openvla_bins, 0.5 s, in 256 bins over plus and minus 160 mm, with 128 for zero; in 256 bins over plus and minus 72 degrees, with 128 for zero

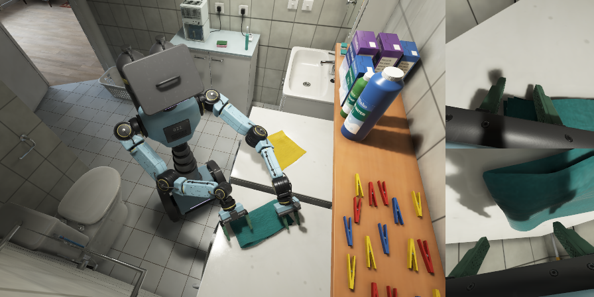R 77 387 1034, 37 93 8, 90 -37 24, 105. L 333 362 1064, 32 93 19, -94 33 -6, 46. Camera 1975, -3 -59 -81

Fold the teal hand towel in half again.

128 128 128 128 128 128 244 134 125 128 128 129 127 138
